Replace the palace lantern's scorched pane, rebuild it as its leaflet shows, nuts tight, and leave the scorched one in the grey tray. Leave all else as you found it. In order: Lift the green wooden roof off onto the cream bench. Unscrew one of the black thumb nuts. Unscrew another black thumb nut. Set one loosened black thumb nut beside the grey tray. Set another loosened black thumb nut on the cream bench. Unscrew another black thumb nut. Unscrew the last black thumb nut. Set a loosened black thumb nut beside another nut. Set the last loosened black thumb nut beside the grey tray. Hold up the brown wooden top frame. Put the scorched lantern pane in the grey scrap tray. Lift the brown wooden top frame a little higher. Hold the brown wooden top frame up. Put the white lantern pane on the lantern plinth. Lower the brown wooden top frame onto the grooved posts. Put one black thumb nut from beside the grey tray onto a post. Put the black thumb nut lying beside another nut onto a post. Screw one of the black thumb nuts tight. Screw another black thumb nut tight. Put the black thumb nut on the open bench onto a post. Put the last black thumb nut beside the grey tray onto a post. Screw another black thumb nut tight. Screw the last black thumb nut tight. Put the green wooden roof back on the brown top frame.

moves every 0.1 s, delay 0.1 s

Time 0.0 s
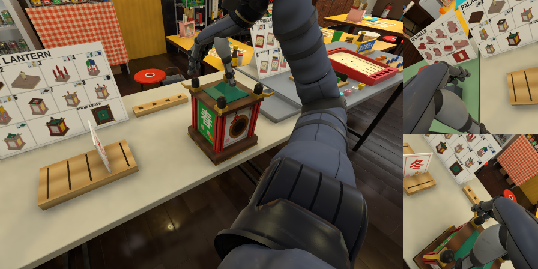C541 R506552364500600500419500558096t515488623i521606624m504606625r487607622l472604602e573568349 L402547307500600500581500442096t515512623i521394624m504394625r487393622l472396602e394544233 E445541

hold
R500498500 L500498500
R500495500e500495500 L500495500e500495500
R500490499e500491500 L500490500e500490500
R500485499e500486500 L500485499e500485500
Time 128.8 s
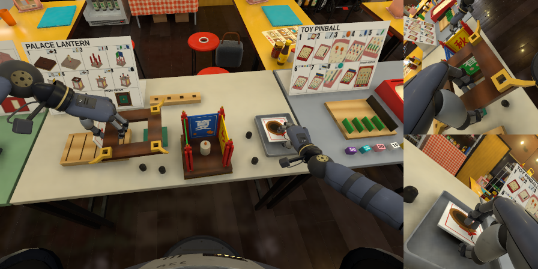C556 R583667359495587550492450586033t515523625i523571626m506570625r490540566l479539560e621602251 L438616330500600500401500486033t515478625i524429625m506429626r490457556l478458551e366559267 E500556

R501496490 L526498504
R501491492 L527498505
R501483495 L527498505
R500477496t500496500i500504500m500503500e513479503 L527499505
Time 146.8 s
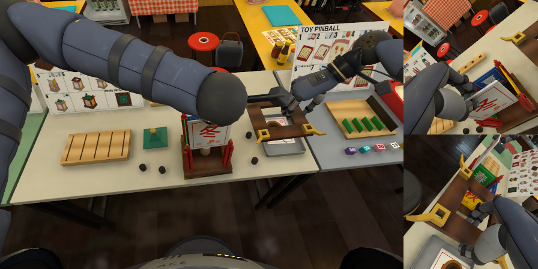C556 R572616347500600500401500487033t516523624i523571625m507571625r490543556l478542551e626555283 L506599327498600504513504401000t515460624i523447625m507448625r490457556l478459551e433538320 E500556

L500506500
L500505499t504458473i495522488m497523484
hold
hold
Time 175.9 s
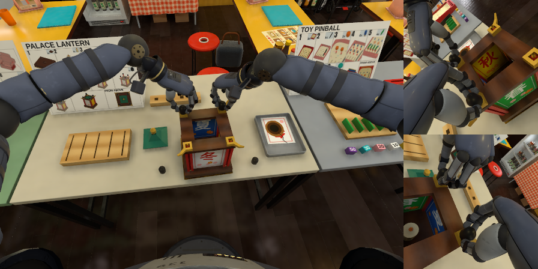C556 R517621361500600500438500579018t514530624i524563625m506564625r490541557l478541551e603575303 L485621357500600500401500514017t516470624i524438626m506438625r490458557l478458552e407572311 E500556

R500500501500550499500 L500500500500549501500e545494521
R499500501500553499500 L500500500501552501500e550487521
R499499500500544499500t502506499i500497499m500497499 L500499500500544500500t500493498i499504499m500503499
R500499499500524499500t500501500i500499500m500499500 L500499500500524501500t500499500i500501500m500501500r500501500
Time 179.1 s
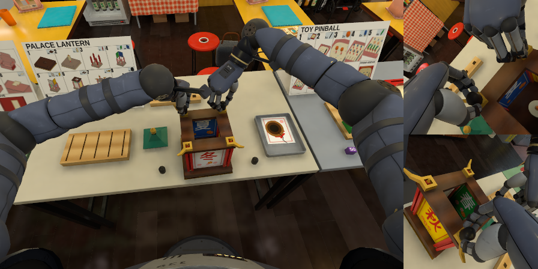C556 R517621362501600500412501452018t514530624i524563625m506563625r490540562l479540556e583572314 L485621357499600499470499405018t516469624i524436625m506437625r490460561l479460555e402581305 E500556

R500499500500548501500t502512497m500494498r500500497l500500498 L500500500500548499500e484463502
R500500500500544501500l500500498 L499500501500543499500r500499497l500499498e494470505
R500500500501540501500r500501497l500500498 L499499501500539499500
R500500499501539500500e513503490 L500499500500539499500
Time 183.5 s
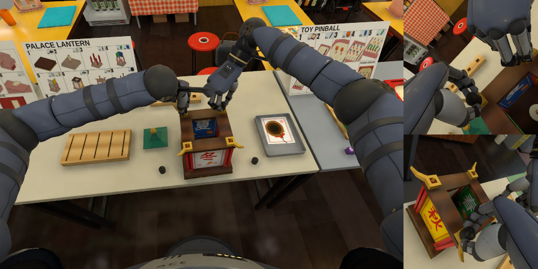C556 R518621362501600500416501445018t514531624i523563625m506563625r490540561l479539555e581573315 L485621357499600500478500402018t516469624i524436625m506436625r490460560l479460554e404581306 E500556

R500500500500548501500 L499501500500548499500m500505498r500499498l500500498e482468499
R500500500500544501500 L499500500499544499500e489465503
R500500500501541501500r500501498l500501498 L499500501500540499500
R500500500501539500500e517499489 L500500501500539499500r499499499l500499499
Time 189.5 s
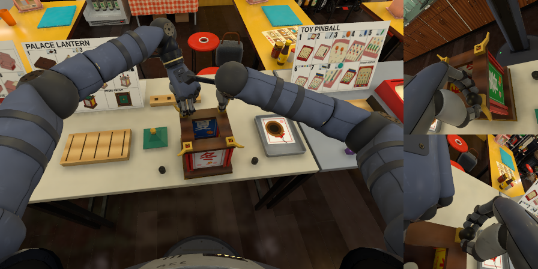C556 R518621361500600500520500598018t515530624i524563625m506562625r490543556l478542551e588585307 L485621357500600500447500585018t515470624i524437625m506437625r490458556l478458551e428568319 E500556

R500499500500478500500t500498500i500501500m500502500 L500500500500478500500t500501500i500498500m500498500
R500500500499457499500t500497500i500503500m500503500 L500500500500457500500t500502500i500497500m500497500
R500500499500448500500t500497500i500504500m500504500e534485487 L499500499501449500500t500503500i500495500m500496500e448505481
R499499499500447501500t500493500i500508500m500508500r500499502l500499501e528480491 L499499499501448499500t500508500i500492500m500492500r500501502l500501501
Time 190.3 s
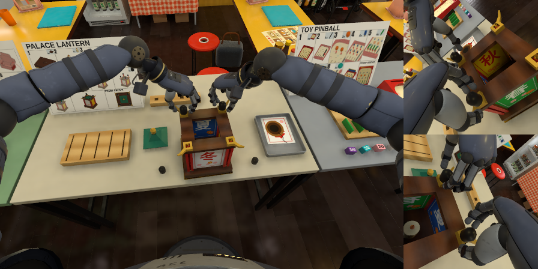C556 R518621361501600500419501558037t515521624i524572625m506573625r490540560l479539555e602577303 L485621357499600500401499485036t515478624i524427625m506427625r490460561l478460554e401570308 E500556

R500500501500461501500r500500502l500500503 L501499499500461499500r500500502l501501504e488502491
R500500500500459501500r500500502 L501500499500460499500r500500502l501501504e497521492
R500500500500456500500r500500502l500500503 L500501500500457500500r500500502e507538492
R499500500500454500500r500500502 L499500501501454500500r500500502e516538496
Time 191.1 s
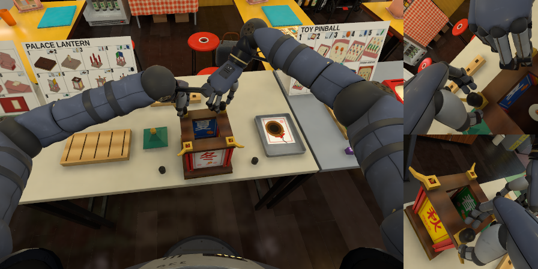C556 R517621361499600500436500423036t515521624i524572625m506573625r490540565l479539559e572571318 L485621357501600500508500400033t515477624i524429625m506429625r490460566l479461559e410587307 E500556

R501500500500471499500t500511500i500489500m501488500 L501500500500471501500t500490500i500511500m500510500r500500501
R501500500t500510500i500490500m500489500 L501500499t500490500i500511500m500511500r500501500
R501500499t500502500i500499500m500499500 Lt500495499i500502499m500502499r500500499
Rt501508498i499499499m500499499r500500498l500500498 Lt501489497i499503498m500503498r500500497l500499498
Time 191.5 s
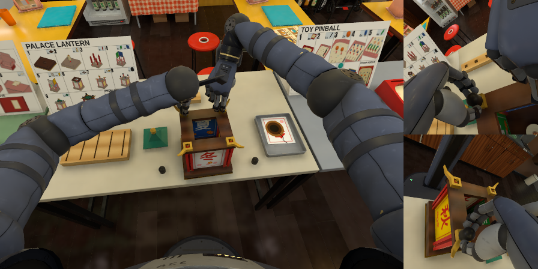C556 R517621361500600500458500409021t515528625i524564625m506564626r490540566l479539560e564569319 L485621357501600501533500406020t515471625i524437626m506437626r490460566l479461559e417589309 E500556

R500501500500501500500t502515495i499496498m500496497r500500497 L500500500499501501500t502483494i498506497m500506496r500500497l501500497
R500500500500506500500t502517495i499493498m499493497l501500497 L499500500500506500500r500500497l501500497
R500500500500526500500t502517495i499491498m499492497r500500497l501500497e529504495 L500500500500526500500i499509498m499508497r500500497l501499498e476491494
R500500499500545499500r500500497 L500499499500545500500t501486496r500500497l501500498
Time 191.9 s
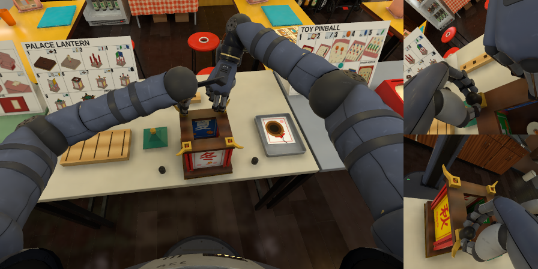C556 R517621361500600500442500418018t514531624i524564625m506563624r490540563l479539557e569570318 L485621357500600500515500401017t516468623i523436625m506436624r490460562l479461556e413587307 E500556

R500500498500553500500l500500497 L500499498500553500500r500500497l500500498
R500500499501554501500r500500497e556511478 L500499499500554500500m500507498r500500497l500500498
R500500500500551501500l500500498 L500499500500551499500e473477493
R499500500500548501500r500501497l500501498 L499500499500548499500t499485495r500499497l500499498e481465501
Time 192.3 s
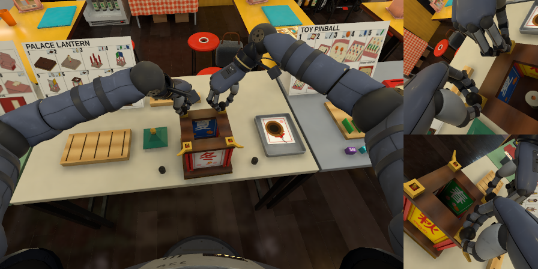C556 R517621362501600500401501484017t514531624i524563625m506563624r490540559l479539554e592574310 L485621357499600500440499420017t516469624i524437625m506437624r490460559l479460554e398579303 E500556

R499500499500545501500 L499499500500545499500e490465505
R500499499501542501500 L499499501500542499500e500477507
R500500499501540500500t504517495r500501498l500501499e515504489 L499499501500540499500r499499499l500499499
R499500500500541500500e505516491 L500499500500541499500
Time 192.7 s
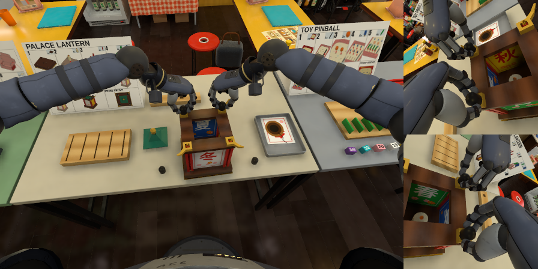C556 R517621361500600500412500547017t513531624i524563625m506563624r490541557l479540552e602574304 L485621357499600500404499473017t515469624i524437625m506437625r490459557l479459552e397569306 E500556

R499500500500543500500 L500500500499543500500
R500500500500545500500t505516495r499501499l500501499 L500500500500545500500r500498499l500499499
R500500500500548500500 L501500500500547500500
R500500500500550499500 L501500500500550500500
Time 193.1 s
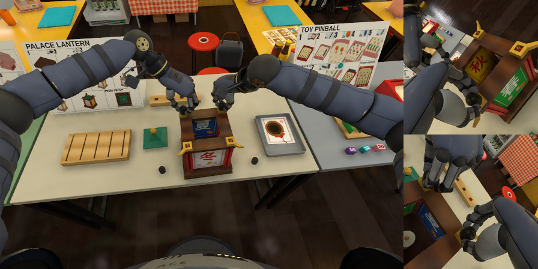C556 R517621361500600499453500588017t513531624i524563625m506563624r490542556l478542551e602578302 L485621357500600500405500531017t515469624i524437625m506437625r490458556l478458551e406572311 E500556

R500499500500552499500 L500500500500552501500e551491520
R500499500500544499500t503509498i499496499m500496499 L500499500500544501500t499491498i499504499m500503499
R500499500500525499500t500501500i500499500m500499500 L500499499500524501500t500499500i500501500m500501500
R500499499500498499500t500499500i500501500m500501500 L500499499500497501500t499501500i500499500m500498500
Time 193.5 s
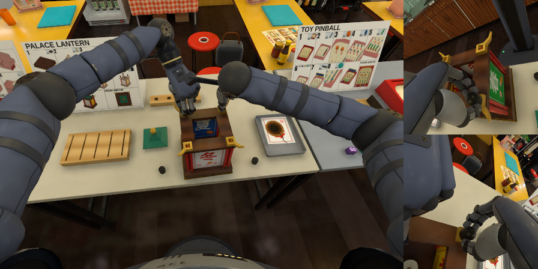C556 R517621361499600500520500598018t513530624i524563625m506564625r490542556l478542551e588584308 L485621357501600499447501585018t517470624i524437625m505437625r490457556l478458551e428569318 E500556

R500499499500469499500t501498500i500503500m500503500 L500500499501469501500t499502500i500497500m500497500
R500500499500452499500t501497500i500504500m500504500e534486487 L499500499501452501500t499503500i500496500m500496500e451506484
R500500499500448500500t500492500i500507500m500508500r500499502l500499501 L499500499500447500500t500507500i500492500m500493500r500501502l500501501
R501500499499449500500t501496500i500504500m500503500r500500503l501498503e524477493 L500500500500449499500t500503500i500496500m500496500r500502503l501502502
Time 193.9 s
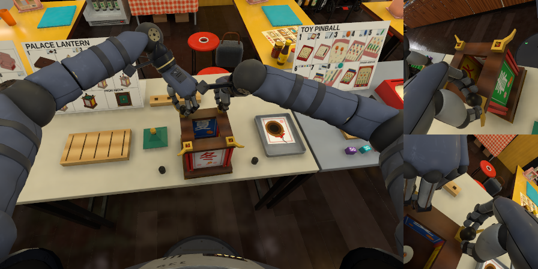C556 R517621361500600500460500592027t513526624i524568625m506568625r490542556l478542551e600579304 L485621357499600500408499538027t515474624i524432625m505433625r490457556l478458551e411571313 E500556

R501500500500454500500r500499503l500499502 L500499500501454499500r500501503l500501502
R501499502500459501500t502502500m501500500r500499506l501499505 L500499500501458499500m501500500r500502506l501502505e470493484
R500500501500471501500t501506500i500491500m501492500r500499508l501499506e501493502 L500500499500471498500t500495500i500509500m501508500r500501508l501502507
R500499500500487501500i500489500m500490500 L500500500500488499500t500495500i500506500m501505500l501501506
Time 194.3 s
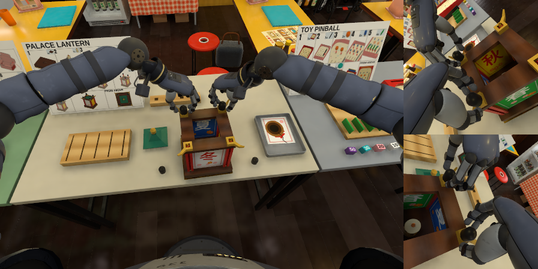C556 R517621361501600500415500553028t515526624i524569625m506569625r490540563l478540557e603573304 L485621357500600500402500479028t515475624i524432625m506432625r490460563l479461556e398570307 E500556

Ri500495500m500493500 Lt500494499i500502499m500501499r500500502l500500503
R500500501t500504500i500496500m500501500l500500501 Lt501488497i499503498m500503498r500500498l500499498
R500500500500501500500t500505499m500498499r500500499 Lt501482495i499507498m499507498r500500497
R501500499500502500500t501511496i499494498m500494497r500500497l500500498 L500499499500501500500t501486497i499506499m500506499r500500497
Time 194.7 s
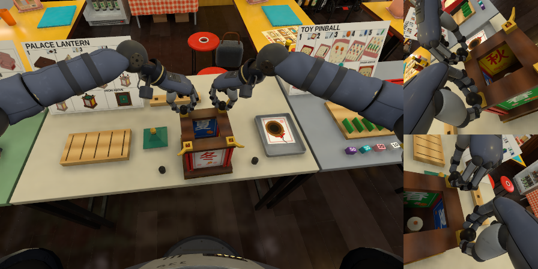C556 R517621361500600500414500551020t515529625i524562626m506565626r490541566l479539559e603572304 L485621357500600500403500477018t516469623i524436624m506435624r490460564l479460557e398569306 E500556

R501500499500513500500t501515495i498493497m499491496e501509496 L501499500500513500500i499506499r500500497l501499498
R500500500500530500500t501511497i498495498m499493497r500500497l501500497e498519494 L501500500500531500500t501487496i499507498m500506498r500500497l501499498
R501500500500542500500t502512497i499495498m499492497r500500497l501501497 L501500500500542500500t500485495i499509497m500508497r500500497l501499498
R501500500500547500500i499495499 L501500499500547500500t498485495r500500497l500500498
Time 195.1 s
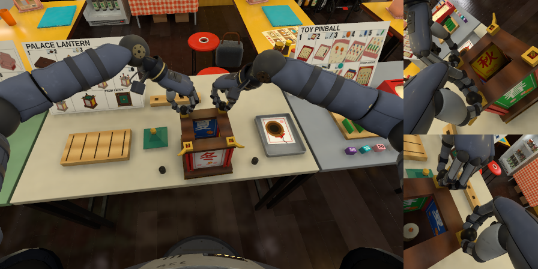C556 R517621361500600500441500580017t513530624i524560625m506564625r490540562l479539556e602579302 L485621357500600500401500517017t518468624i524435625m506436625r490460560l479459555e405571310 E500556

R501500501500550500500t504512497r500500497l501501498 L501500499500550500500t497484494i499510497l500500498
R501499501500552500500r500501497l500500498 L500500499500552501500t496484495r500499497l500500498e550492521
R501499500501548499500 L500500499500548501500i499509498l500500498
R501499499501529499500t506514496i498493497m500491497r500501497l500500498 L500499499500529501500t494484495l500499498
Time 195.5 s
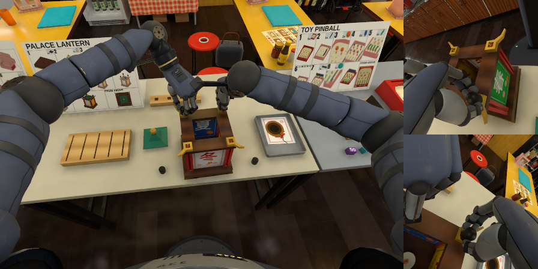C556 R517621361499600500511500599017t511530624i524560625m506564625r490541559l479540554e590584307 L485621357501600500439501579016t521468624i524436625m506438624r490459557l479459552e425569318 E500556

R501499499500510499500t507516496m500490497l500501498
Rt509517495i498492497m500489496r500501498 Lt491484494r499499499l500499499
Rl500501499
Rt507512497i498494498m499492497 L500500499t493489496i499505498m500505498
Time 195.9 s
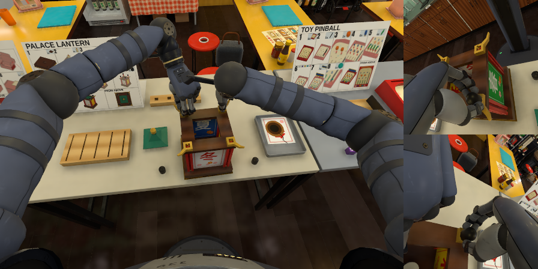C556 R517621361500600500520500598016t511531624i524560625m507564625r490542557l478541552e588585308 L485621357500600500446500584016t520468624i524437625m506437624r490458556l478458551e428569319 E500556

Rt502503499i499498499m500498499 L500500499500501500500t498497499i500501499m500502499r501500500
Rt500499500i500501500m500501500r500499501l500499501 Lt501501500i500499500m500499500r501501501
Rt500498500i500502500m500502500 Lt501502500i500498500m500498500
R501498499t500497500i500503500m500503500 L500498499t500503500i500496500m500497500
R501491499t501495500i500505500m500504500 L500491499t499505500i500495500m500496500l500501501
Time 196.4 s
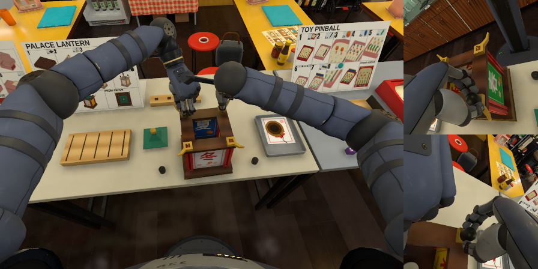C556 R517621361500600500520500598021t510529624i525563625m506566626r490541558l478541552e588584308 L485621357500600500446500584020t522470624i524435625m506435624r491459557l478458551e428569319 E500556

R501483499500498500500t502492501i500510500m500507500r500500502l501499503 L500482500500498500500t496509500i500493500m500492500r500502503l501502503
R499478499500489500500t503494501i499511500r500501504l501499504 L500478500500488500500t495508501m500494501r499501506l500502505
R501478498500481500500t503496501i499506500r500499505l500499503e517484498 L499479498500478500500r499500504l501502505e474492495
R506483495500475500500r500499504l500500502 L495483494500473500500t497502500r500500503l500501502
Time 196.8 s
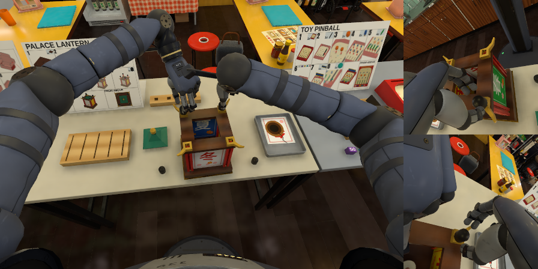C556 R517613361500600500509500600037t513522624i524574625m506573626r490541561l479539555e591580308 L485614357500600500436500577035t518478624i524428625m506428625r490460561l478460555e421565318 E500556

R512489490499470500500t502499500i500499500r500498503l500500502 L491488489500470500500i500499501r500500502l500500502
R518494486499469501500i500499500r500500502 L488494484500468499500r500500502l500500502
R522497484500469501500r500500502l501500502 L486498481500468499500r500500502
R524500483500469500500 L485499479500468500500r500500502l501500502e454497472
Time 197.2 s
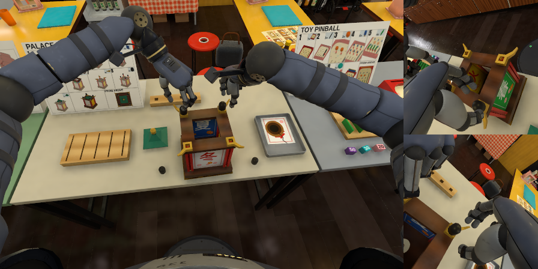C556 R524609356500600500465500594038t515521625i524573625m506574626r490540564l478539558e607576299 L481609352500600500408500540037t516479624i524427626m506427625r490460564l478461558e401567309 E500556

R524500483500469500500r500500501l500500502 L485499479500468500500r500500502e458494471
R523500483500469501500r500500501l500500501 L485500480500469499500e463495470
R523500483499469501500 L484501479499469499500l500500501e466493469
R524500483499469500500 L485500479499468500500
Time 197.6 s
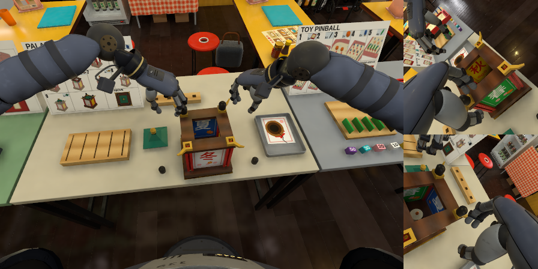C556 R534609349500600501426500567038t515520625i524573625m506574626r490540566l478539559e619572288 L474609343500600500400500492037t516479624i524427626m506427625r490460566l479461559e384563296 E500556

R524501483499469500500 L486499480500468500500
R524502483499469500500 L485500480500468499500
R522503484499469500500 L486502481499468499500
R519505486499469500500 L488505483499468500500
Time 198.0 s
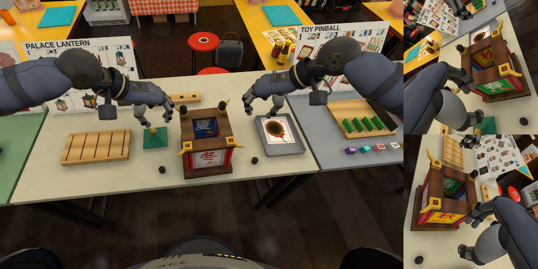C556 R543609342500600501405500531038t515520625i524573625m506574626r490540566l479539559e623571283 L468609335500600501413500451037t516479624i524427626m506427625r490460566l479461560e376561286 E500556

R516512489499472500500 L489510486500471500500
R513526491499483500500 L490522489500481500500
R510539493499494500500e502508492 L492535491499490500500
R505546496 L496544494
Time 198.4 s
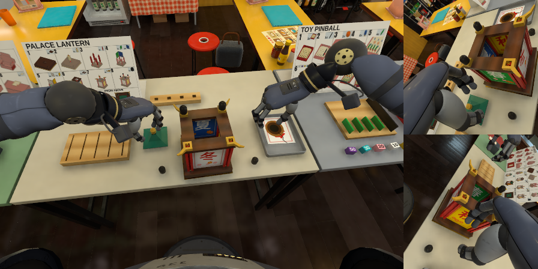C556 R551618336500600500400500493038t515520625i524573625m506574626r490540566l479539559e624574280 L462617328500600500440500420037t516479624i524427626m506427625r490460566l479461560e372565279 E500556

R502548499 L499548498
R500549500 L500550500
R500549500 L500551501e506520501
R499548500 L499550500e507520501
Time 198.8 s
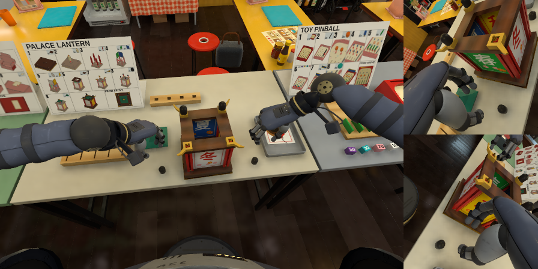C556 R552637336500600500400500492038t515520625i524573625m506574626r490540566l479539559e622580279 L462636327500600499442500419037t516479624i524427626m506427625r490460566l479461560e373573278 E500556

R500545500 L500546499e508521500
R500535499 L500537499e507517500
R500524499 L500525499
R500512499 L500512500
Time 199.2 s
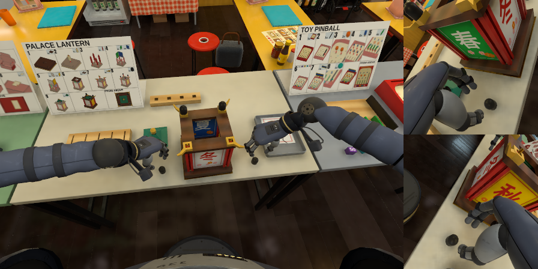C556 R552657336500600499400500493038t515520625i524573625m506574626r490540566l479539559e618588279 L462657327500600499442499419037t516479624i524427626m506427625r490460566l479461560e377582278 E500556

R500503500 L500503500
hold
hold
R500508500 L501509499
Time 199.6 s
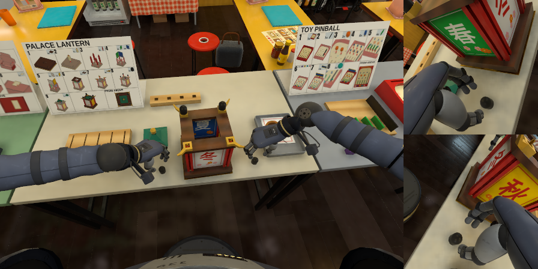C556 R552659336500600500400500493038t515520625i524573625m506574626r490540566l479539559e618589279 L462659327500600500442500419037t516479624i524427626m506427625r490460566l479461560e377582278 E500556

R500517499 L503518499
R500521499 L503520499
R501519500 L502519499
R500517500 L500518500
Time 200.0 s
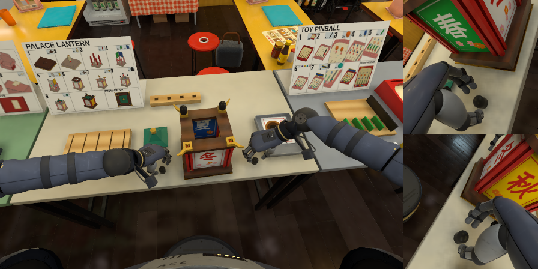C556 R552667336500600500400500493038t515520625i524573625m506574626r490540566l479539559e616592279 L463667326500600500442500419037t516479624i524427626m506427625r490460566l479461560e379587278 E500556

R500515499t500505500i500496500m500495500 L500515500t499496500i500506500m501504500
R500509500t500513500i500488500m500487500 L500508499t499489500i500513500m501512500
Rm500487500 Lt500489500m500512500
Rt500503499i500499500m500498499 L500500500t500490500m500506500
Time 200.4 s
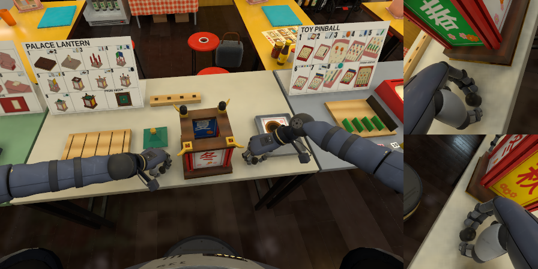C556 R552671336500600500400500493020t515529625i524564626m507564626r490540566l479539559e614594279 L463671326500600500442500419020t515472624i524437626m507436626r490460566l479461560e381589278 E500556

Rt500506498i499499499m500497498r500500499l500500499 Lt500500499
Rt501511496i499497498m499495497r500500497l501500497 Lt501495498i499504498m500503498r500500499l500500499
Rt501512497i499494499m499493498 Lt501490497i499506498m500506497r500500497l500500497
Rr500500497 Lt501487496l501500497
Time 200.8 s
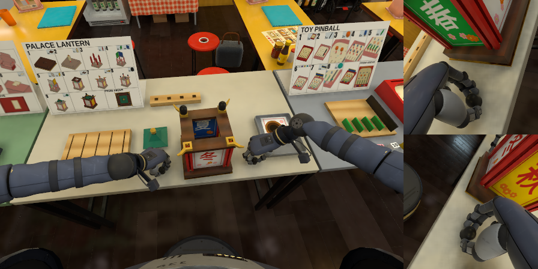C556 R552671336500600500400500493018t515531624i523564625m506564625r490540564l479539557e614594279 L463671326500600500442500419018t515472624i524439625m507437625r490460565l479461559e381589278 E500556

Ri499495499m500494498r500500497l501500498 Lr500500497
R500497499t501511497i499494498m500493497r500500497l500500498 L500498500t501487497i499506498m499506498r500500497l501499497
R500486499r500500497l500500498e506491501 L500487500t501488497m499507498
R500473500m500494498r500500497l500500498e509485501 L499474500i498507498r500500497
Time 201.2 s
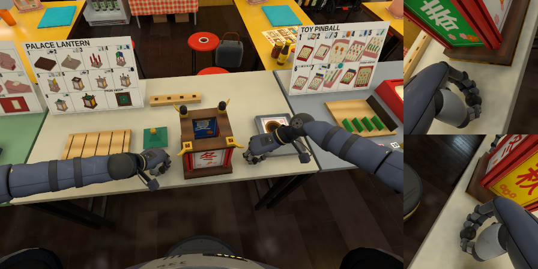C556 R552670335500600500400500493018t515531624i523564625m506563625r491540561l479539555e614594279 L463670326500600500442500419017t515470624i524439625m506437625r490460561l479460555e381589278 E500556

R500460501e511482500 L499462500r500500497l500500498
R500451500t500511497r500501498l500501498e513480499 L500454500
R500447500e512479499 L501450500r500499498l500500498
R500447500e510479500 L500449500
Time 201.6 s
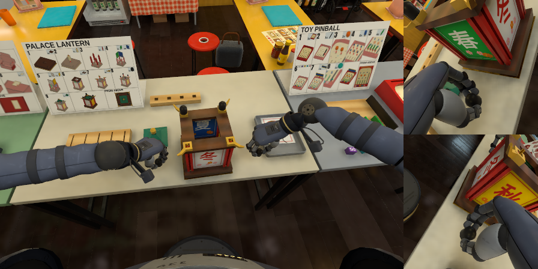C556 R552648336500600500400500493018t515531624i523563625m506564625r491540558l479540552e621584279 L463650326500600500442500419017t515471624i524439626m506437625r490460558l479460553e376579278 E500556

R500447500r499501499l500501499 L500449500
R500447500 L500449500t500488497r499499499l500499499
R499447500 L500449500
R497449500500498500500t501511497r500501499l500501499 L502451500e497477505
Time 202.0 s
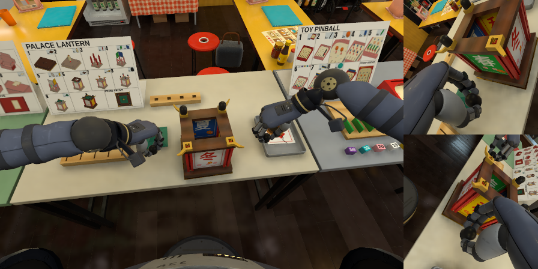C556 R552628336500600500400500493018t514531624i523563625m506564625r490541557l478541552e624578279 L463630326500600500442500419017t515471624i524440626m506437625r490459557l479460552e373572278 E500556

R491459498500492500500 L507457500500496501500i499506498r500499499l500499499
R483471496499485500500 L513465500500491501500
R476485496499477500500r500502499e480499528 L519479500499482500500
R472496495500470500500e473502533 L523492501500473499500
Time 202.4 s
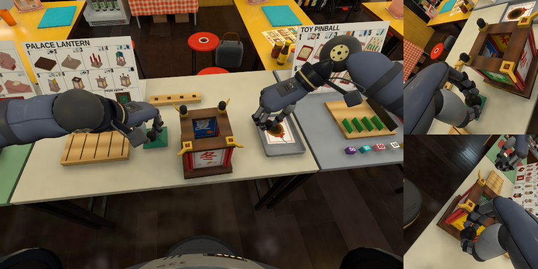C556 R545611334500600500404500471018t514531624i523563625m506564625r490542556l478542551e619573288 L468611326500600500455499411017t514471624i524440625m506437625r490458556l478458551e377565288 E500556

R470502494500467500500e468505534 L527500501500468500500
R468504493499467500500 L530504500500467500500
R467505493500467500500 L532506499500468500500e563515544
R467505493500468500500 L531506498500469501500e564503539
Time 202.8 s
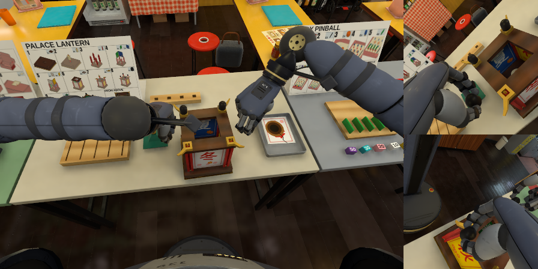C556 R531612331500600500431500427018t514531624i523563625m506564625r490543556l478542551e604575302 L480612326501600499502499400017t514471624i524440625m506437625r490458556l478458551e400572307 E500556

R473503493500473500500 L526504499500474501500e555493530
R481502494500480500500 L519503499500481500500e540494518
R490501497500490500500 L510501499500490500500e522498508
R496500499500497500500 Le508498503
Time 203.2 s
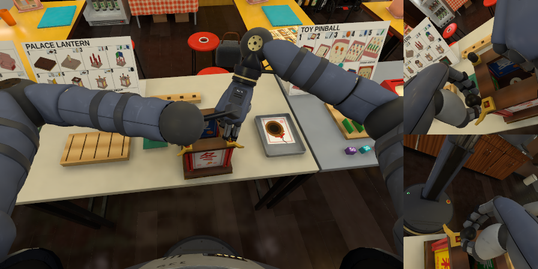C556 R522614329500600500457500410018t514531624i523563625m506564625r490543556l478542551e592576309 L489614325500600500532500405017t514471624i524440625m506437625r490458556l478458551e418570316 E500556

L501500500500500500500
hold
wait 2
R501500500
hold
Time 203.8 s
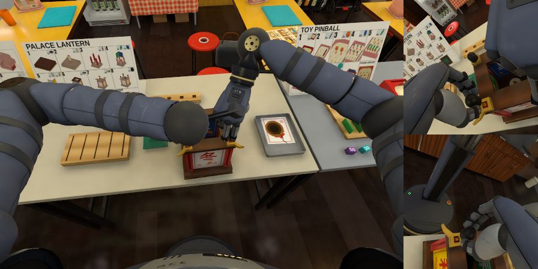C556 R522614329500600500457500410018t514531624i523563625m506564625r490543556l478542551e592576309 L489614326500600500532500405017t514471624i524440625m506437625r490458556l478458551e418570316 E500556

hold
R500501500
hold
hold
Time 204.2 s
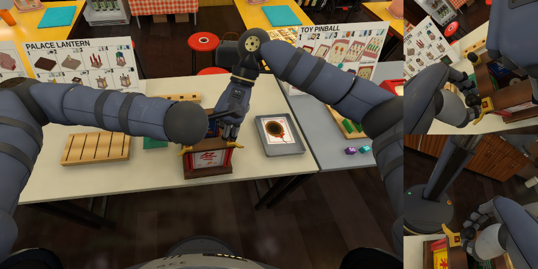C556 R522614329500600500457500410018t514531624i523563625m506564625r490543556l478542551e592576309 L489614326500600500532500405017t514471624i524440625m506437625r490458556l478458551e418570316 E500556

R501505501 L501506499e501494502
R501511502 L502512499e502490503
R501511501 L501511500e502492502
R500507500 L500507500e500492502
